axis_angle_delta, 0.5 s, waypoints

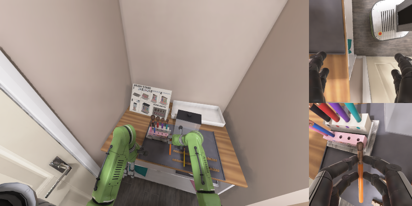R 541 -89 919, 44 37 -82, 12 -93 -36, 5, tips 18 -10 146, 18 11 146, -18 10 146, -18 -10 146. L 365 131 987, 3 -5 -100, -98 20 -4, 126, tips 18 74 147, 18 -74 147, -18 -74 147, -18 74 147. Base. Camera 118 5 1606, 78 5 -62, 6 -100 0

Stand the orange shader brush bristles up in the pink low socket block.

right position: 4.2 4.7 4.5; rotation: 0.10 -0.96 0.26 34.2; gripper: 0.0; thumb: 0.0 1.3 -0.6; index: 0.0 -2.0 -1.0; middle: 0.0 -2.0 -1.0; ring: 0.1 1.7 -0.8
left position: 0.0 0.0 0.0; rotation: -0.96 -0.27 0.04 0.1
base: 0.0 0.0 0.0
